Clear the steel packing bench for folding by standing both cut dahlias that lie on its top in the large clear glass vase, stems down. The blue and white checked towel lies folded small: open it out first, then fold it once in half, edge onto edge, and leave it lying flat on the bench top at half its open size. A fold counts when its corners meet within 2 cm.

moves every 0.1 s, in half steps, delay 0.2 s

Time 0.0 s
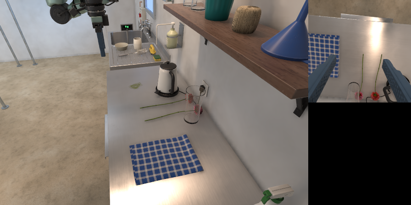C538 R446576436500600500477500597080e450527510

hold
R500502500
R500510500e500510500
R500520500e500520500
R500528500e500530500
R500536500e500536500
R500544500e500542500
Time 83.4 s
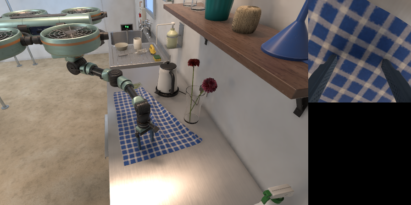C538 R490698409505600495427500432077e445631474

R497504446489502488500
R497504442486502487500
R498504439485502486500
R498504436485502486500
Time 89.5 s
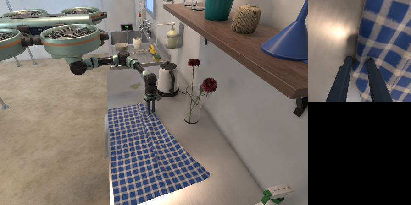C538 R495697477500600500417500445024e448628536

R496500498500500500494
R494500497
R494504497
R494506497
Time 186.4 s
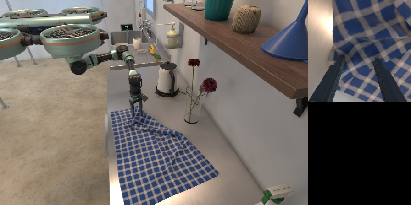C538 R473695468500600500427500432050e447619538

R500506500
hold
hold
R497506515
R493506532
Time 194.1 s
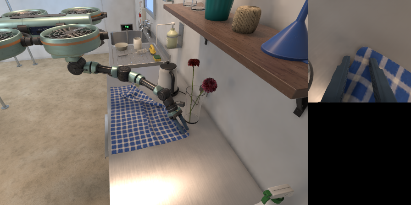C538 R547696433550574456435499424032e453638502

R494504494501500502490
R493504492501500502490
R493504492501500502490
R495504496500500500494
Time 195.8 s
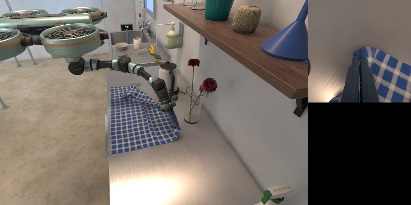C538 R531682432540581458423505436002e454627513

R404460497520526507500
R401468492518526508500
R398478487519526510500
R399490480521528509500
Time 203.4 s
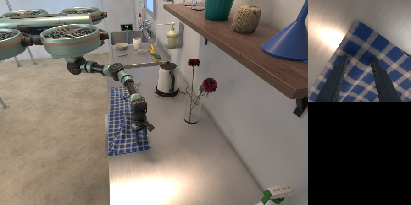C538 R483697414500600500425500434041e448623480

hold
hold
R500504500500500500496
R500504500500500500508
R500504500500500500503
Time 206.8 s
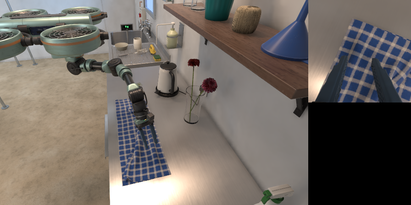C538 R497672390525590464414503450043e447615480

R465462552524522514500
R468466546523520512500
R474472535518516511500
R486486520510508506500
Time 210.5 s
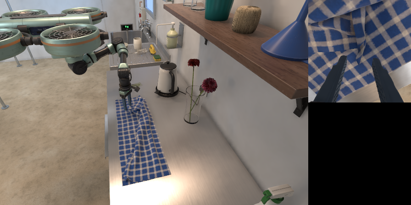C538 R456689478500600500458500409043e439609549

R500522500
hold
R500500500
hold
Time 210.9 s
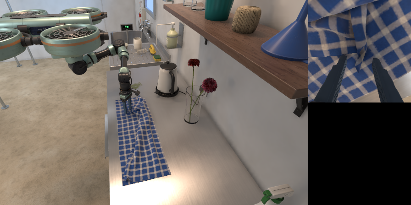C538 R456695478500600500458500409043e440612549

R500500500500500500487
R500504500
R500506500
R500504500
hold
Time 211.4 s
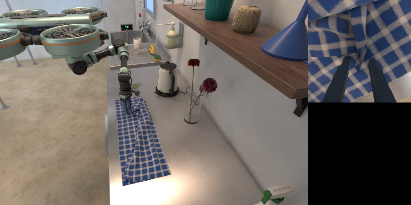C538 R456695478500600500458500409030e440613549

hold
R500500500500500500470
hold
hold
hold
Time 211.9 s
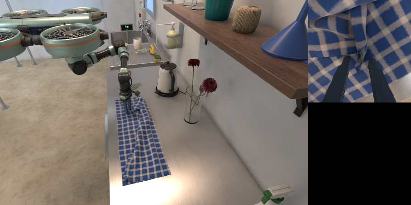C538 R456696478500600500458500409023e441613549

hold
hold
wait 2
R492480509502510503500
R482462522502522508500
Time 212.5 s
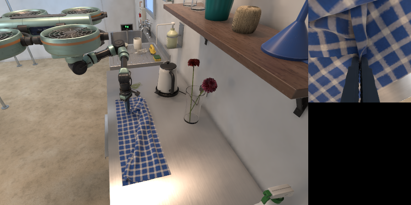C538 R456696478500600500458500409002e441613549

R474456531502528512500
R469458538502532515500
R467466547500532516500
R465476552499532519500
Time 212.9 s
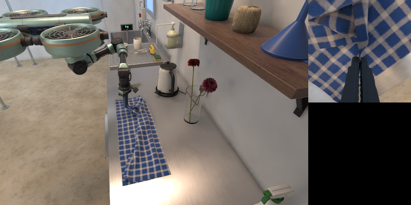C538 R452688483494600502444498417002e438610552

R462484554498532517500
R461490557496532516500
R460496560493532516500
R461504561491532512500
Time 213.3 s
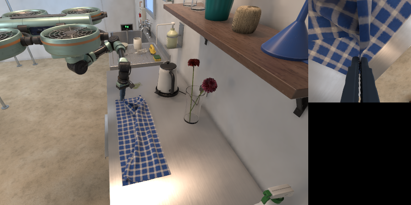C538 R444683494482598503426489433002e430610561

R465510555488528507500
R468514548489526504500
R473514541490522503500
R478514533492518502500
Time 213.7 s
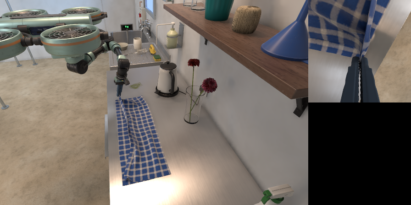C538 R436684507475597500415478453002e418614571

R488508519496512500500
R497502506
hold
hold
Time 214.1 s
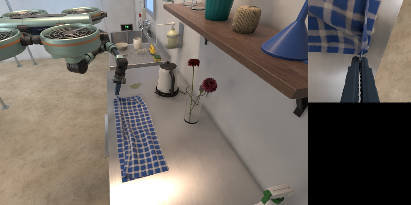C538 R432686512474597498410476464002e409618577

hold
hold
hold
hold
hold
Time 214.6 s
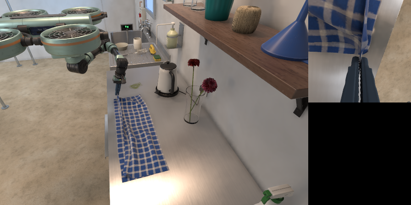C538 R432686513474597498410476464002e409617577

R485500497498504508500
R471502494497506515500
R475510493498510517500
R485520495496512514500
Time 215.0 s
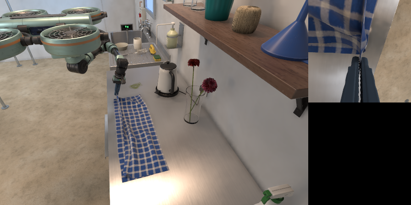C538 R430686512470596498410472466002e409618577

R498526497497510502500
R507524496498506492500
R507514496500504491500
hold
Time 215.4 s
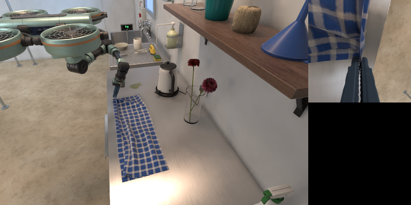C538 R428691511465594499410466473002e412621576

hold
hold
R498512501
R497522499
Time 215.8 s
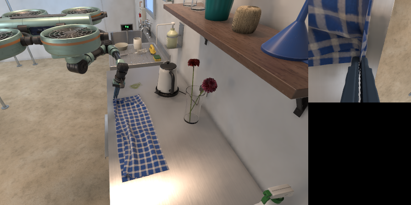C538 R429692511468595499409469474002e412622576

R499516498
R500504500
hold
hold
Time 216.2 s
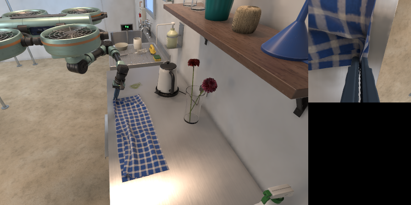C538 R428695510468595499409469474002e412623576

R497500499500500500510
R493500500500500500514
R488500500
R486498499499500503503
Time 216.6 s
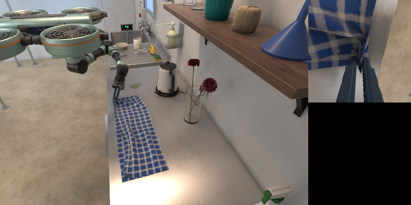C538 R428695510468595499409469474015e412623576

R483488498499500510500
R483474498500500516513e509502495
R503446498
R528426496503500498507
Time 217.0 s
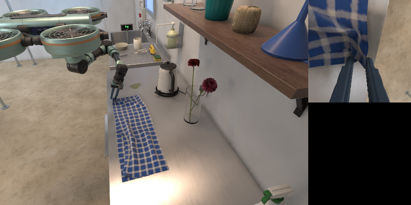C538 R424693510463593499410464474026e411623577

R553436495509502488500
R572460493512502481505
R577474493511502480500
R568482494510502481500
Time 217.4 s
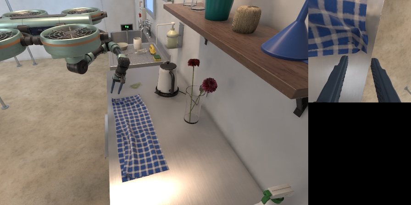C538 R432680509467594503409469473043e415616574

R539490496505502488500
R513496499501500495500
hold
hold
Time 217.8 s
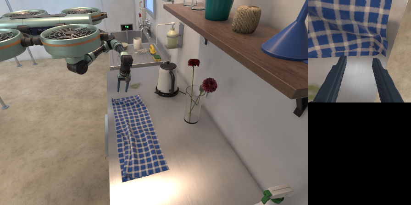C538 R444676508477597509406480473044e421611568

R500504500501490497500
R501506502501478497497
R502508503502464496500
R502510503503454494497
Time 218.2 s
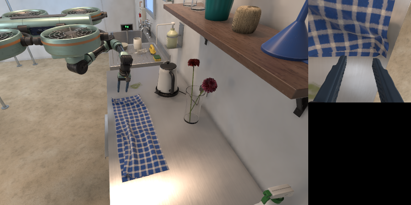C538 R444677508478597508407482467044e421611569

R503512505504442491500
R506514506503432489497
R506516506503428489500
R507516508504426491497
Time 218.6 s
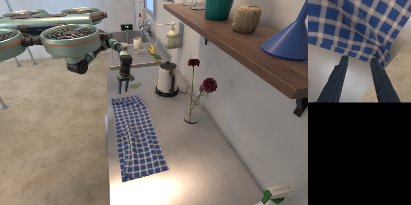C538 R444679509481598502426488434035e417609571

R507516508504424491500
R507516508505424488500
R507514508505426488500
R505514509504430491496e481490506
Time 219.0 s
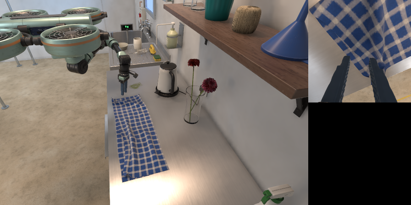C538 R446683511490599497473494404032e411607574

R504512507502440492500
R506510506502450492500
R503508505501462495500
R502506503502474496500e499510505
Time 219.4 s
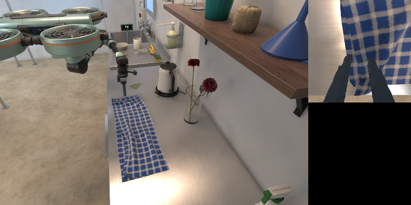C538 R447686513499600496521497402028e406604575

R501502502502488499500
hold
R500500500500500500500
hold
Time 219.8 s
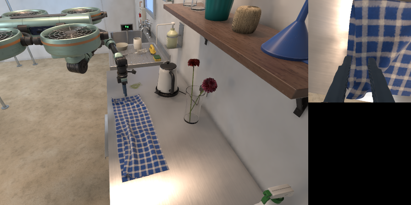C538 R448687513501600498536497407028e406605575

R500504500
R500520500
R500538500
R500542500
R500536500
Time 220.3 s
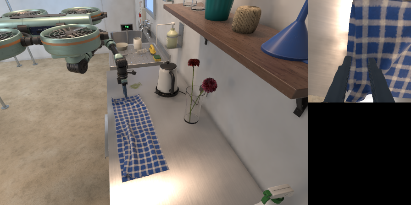C538 R447690513501600498536497407028e406606575

R500526500
R500520500
hold
R500504500500500500497
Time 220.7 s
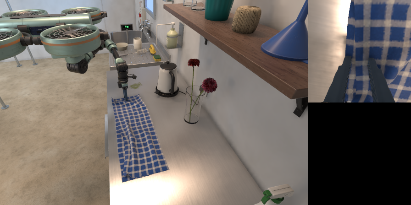C538 R447697513501600498536497407028e409609575

hold
hold
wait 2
R501502497500500500490
R501502495500500500490
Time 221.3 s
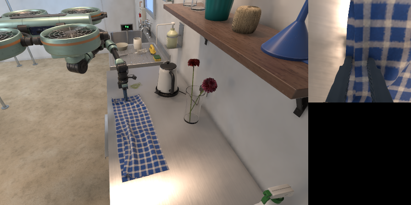C538 R447697513501600498536498407025e409610575

R503502494500500500495
R503502494498500501492
R503504494
R502504492500500500494
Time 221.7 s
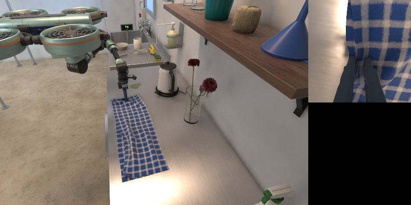C538 R448697513501600498536498407013e410610575

R502502492500500500494
R503504494500500500495
R502504496500500500495
R501504497500500500495
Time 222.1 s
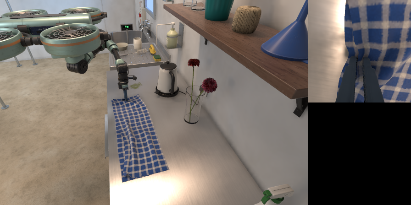C538 R448697511501600498536498407010e412610574

hold
R500504500
hold
hold
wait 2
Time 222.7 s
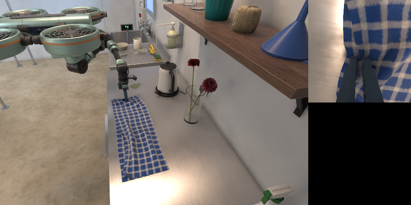C538 R449697511501600498536498407009e412610574

R499504503
R497504506500500500510
R496504509500500500509
R497504511500500500512
R497504511
R496504509
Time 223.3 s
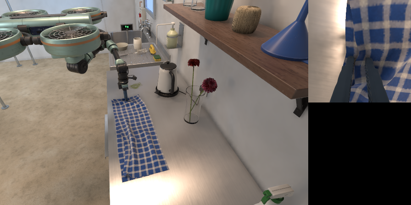C538 R448697512502600498536497407018e411610575

R497504506
R498500504
R498478504
R498454501
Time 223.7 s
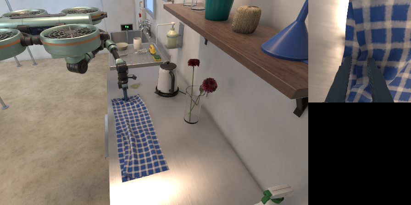C538 R448697513502600498536497407026e409610575

R500444500
R500448500
R500468500
hold
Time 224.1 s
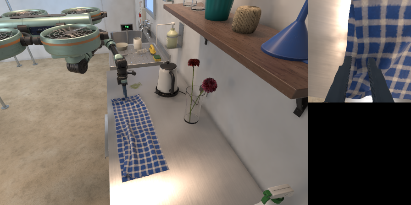C538 R447688513502600498536497407027e406606575

hold
hold
R500500496502510503500
R500498491504524507503
R498498485505538509500
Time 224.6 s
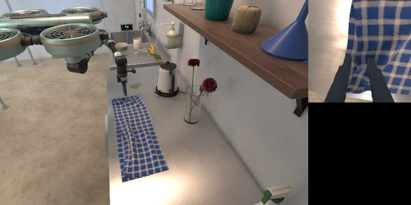C538 R447685513502600498536497407027e405603575

R496498481506548510504
R496496477508562514500
R497496474510572517503
R498496471511576519500
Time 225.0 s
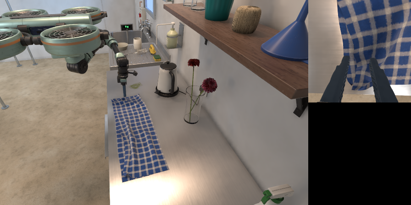C538 R447685510495600502510502401034e412604572

R498494471510578517504e563510453
R499492473510578517500e559512450
R500494472510576517503
R500494472510574517500
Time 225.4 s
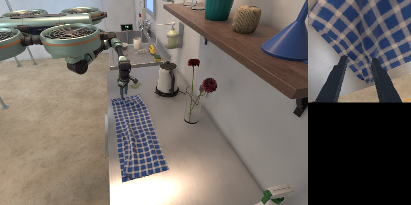C538 R446684504486598515454508411041e426605562

R500494477509568516500
R500498479508556514500
R500504479506544510500
R498524469503526505500
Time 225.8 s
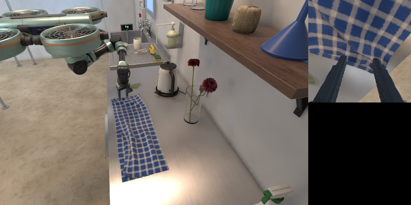C538 R446682499487594531414504450044e437606551

R495544464501510502500
R494550469
R495548482
R495538503
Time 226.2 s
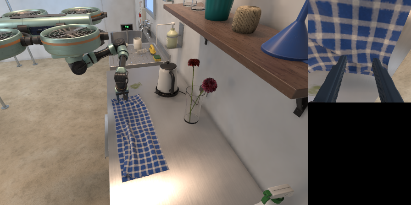C538 R446687492489593536405501470044e444610541

R492526518498500501500
R492514530
R491504537
R490498538
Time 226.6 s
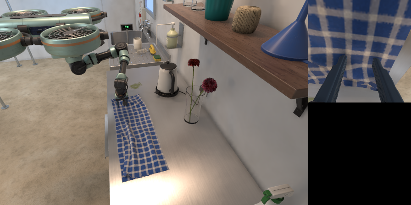C538 R444696492489593536405500470044e445614541

R490498538
R490500538
R490500538
R490500538
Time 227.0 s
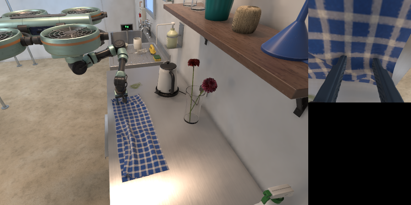C538 R442696500489593536405500470044e441613548

R490500538
R490500538
R490498538
R491484533
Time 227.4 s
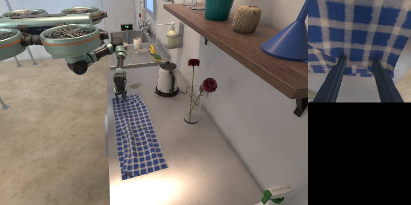C538 R440696509489593535405500470044e435611556

R493466525
R501450511495500503500
R508442493485500506500
R518446478475500509500
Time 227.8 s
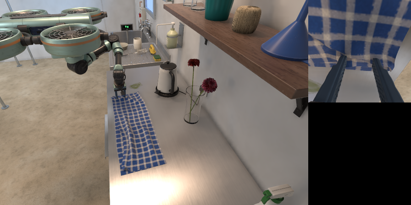C538 R438692516489593535405500470044e428607562

R522454469470500512500e480516521
R522462469473500513500
R517470474476500511500
R510482485
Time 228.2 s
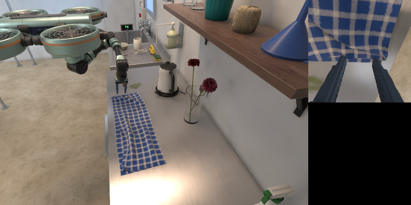C538 R441681512483597520405489471044e421606567

R502494496497500502500
hold
hold
hold
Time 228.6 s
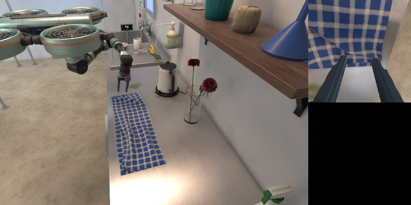C538 R444676508478597509406481473044e421608568

R508496466498500497500
R518492427496500493500
R528488396496502489500
R533484377495502487500
